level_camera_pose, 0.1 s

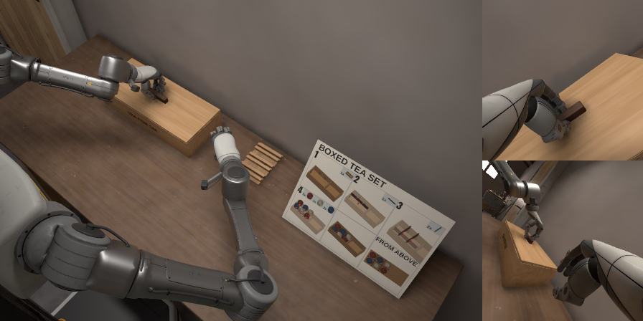R -95 1152 842, -12 81 57, -16 -59 79, 30, tips 15 28 134, 25 74 135, 6 74 135, -11 74 132. L -331 1188 1102, 6 100 0, -65 4 -76, 12, tips 17 -38 132, 23 -66 134, 6 -66 134, -11 -65 131. Base. Camera 1300, -2 83 56, 100 2 0
R476788460488581557484441579030t500500500i500500500m500500500r500500500 L417797526506600500435504424012t500500500i500500500m500500500r500500500 B500500500

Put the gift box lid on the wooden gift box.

R476788461488581557484441579029m500499500 L417798525506600499435503424000t504467485i499518493m500509497r500505498
